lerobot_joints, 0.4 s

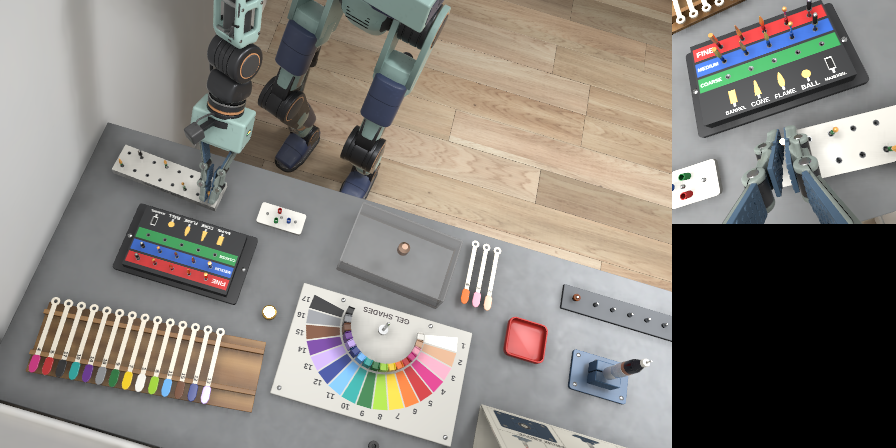R joints 17 44 15 119 2 -9 -24, 578 0 48, 48 11 -87, 22 -98 0, 5. Torso joints 396. Base. Camera 942 356 1161, -37 -10 -92, -53 84 11
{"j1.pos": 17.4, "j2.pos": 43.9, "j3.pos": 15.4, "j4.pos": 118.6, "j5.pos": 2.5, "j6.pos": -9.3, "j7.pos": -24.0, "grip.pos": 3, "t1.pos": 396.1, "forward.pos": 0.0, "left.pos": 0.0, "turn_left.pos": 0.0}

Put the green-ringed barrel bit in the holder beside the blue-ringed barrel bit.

{"j1.pos": 16.4, "j2.pos": 37.2, "j3.pos": 15.4, "j4.pos": 118.6, "j5.pos": 3.6, "j6.pos": -3.1, "j7.pos": -22.7, "grip.pos": 0, "t1.pos": 396.1, "forward.pos": -0.1, "left.pos": 0.0, "turn_left.pos": 0.0}
